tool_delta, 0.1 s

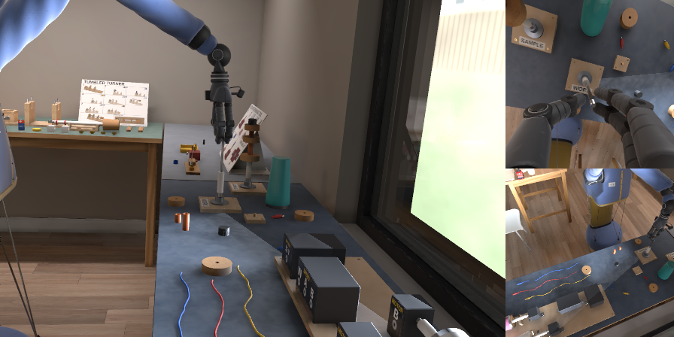R -84 288 1697, 9 99 -7, 34 -10 -93, 13, tips 0 -19 176, 15 17 178, -15 16 178. Base. Camera 529, 2 22 97, 100 -7 0

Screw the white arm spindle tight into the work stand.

R500503500503505447501t500499500i500500500m500500500 B500500500
